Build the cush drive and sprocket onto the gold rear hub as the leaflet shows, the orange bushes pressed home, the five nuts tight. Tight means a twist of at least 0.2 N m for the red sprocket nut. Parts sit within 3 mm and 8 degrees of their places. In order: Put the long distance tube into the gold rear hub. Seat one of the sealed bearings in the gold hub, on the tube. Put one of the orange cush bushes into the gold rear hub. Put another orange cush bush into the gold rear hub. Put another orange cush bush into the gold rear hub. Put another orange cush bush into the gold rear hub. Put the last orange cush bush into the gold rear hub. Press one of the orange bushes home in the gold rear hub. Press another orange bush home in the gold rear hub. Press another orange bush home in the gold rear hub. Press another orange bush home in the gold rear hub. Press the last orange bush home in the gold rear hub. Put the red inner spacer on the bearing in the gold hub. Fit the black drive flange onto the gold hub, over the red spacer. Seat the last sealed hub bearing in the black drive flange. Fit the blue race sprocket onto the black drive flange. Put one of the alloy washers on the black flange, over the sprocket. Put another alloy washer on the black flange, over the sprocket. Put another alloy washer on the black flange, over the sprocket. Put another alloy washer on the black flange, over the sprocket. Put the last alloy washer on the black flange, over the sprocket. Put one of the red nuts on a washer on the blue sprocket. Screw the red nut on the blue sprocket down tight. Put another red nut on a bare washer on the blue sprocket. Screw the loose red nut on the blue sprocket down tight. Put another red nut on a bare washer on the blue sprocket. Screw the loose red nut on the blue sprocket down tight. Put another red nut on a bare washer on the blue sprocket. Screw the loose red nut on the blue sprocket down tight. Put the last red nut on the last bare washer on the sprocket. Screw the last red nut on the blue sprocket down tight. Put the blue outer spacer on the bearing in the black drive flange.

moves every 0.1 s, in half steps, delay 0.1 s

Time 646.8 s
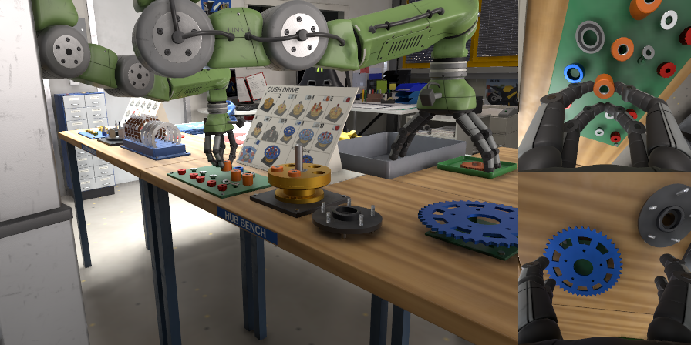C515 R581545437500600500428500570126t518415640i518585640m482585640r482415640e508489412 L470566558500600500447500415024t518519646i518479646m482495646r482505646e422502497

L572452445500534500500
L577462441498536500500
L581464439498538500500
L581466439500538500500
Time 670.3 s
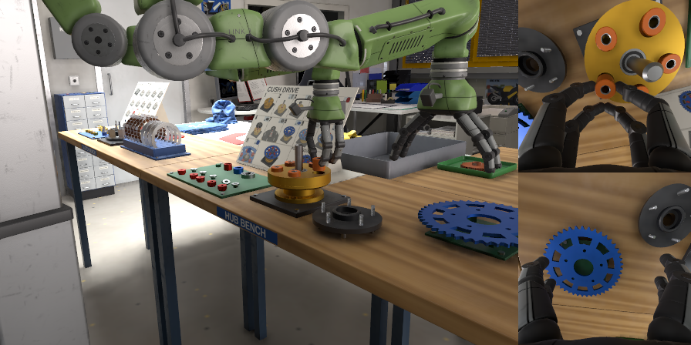C515 R582545437500600500428500570126t518415640i518585640m482585640r482415640e508489412 L536554493500600500469500595024t519521646i518481646m482495646r482506646e460492479

hold
hold
L498502500
L498508498
L494512498
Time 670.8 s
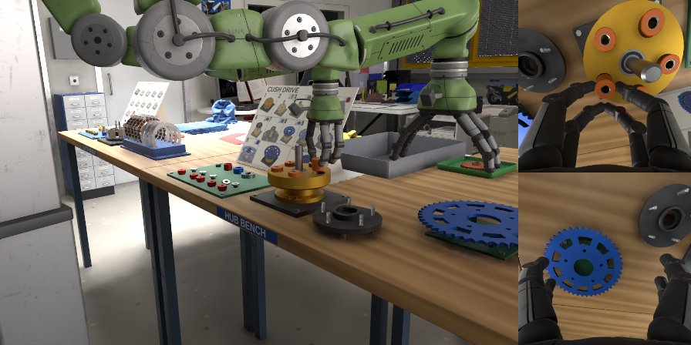C515 R582545437500600500428500570126t518415640i518585640m482585640r482415640e508489412 L536555493500600500469500595024t519521646i518481646m482495646r482506646e460492479

L492510498
L496506500
L500504500
L502504502
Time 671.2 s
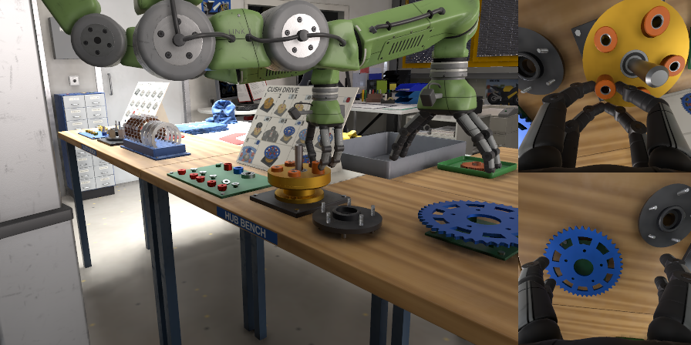C515 R581545437500600500428500570126t518415640i518585640m482585640r482415640e508489412 L536557493500600500469500595024t519521646i518481646m482495646r482506646e460493479

L502504502
L498500502
L494500500
L494502498
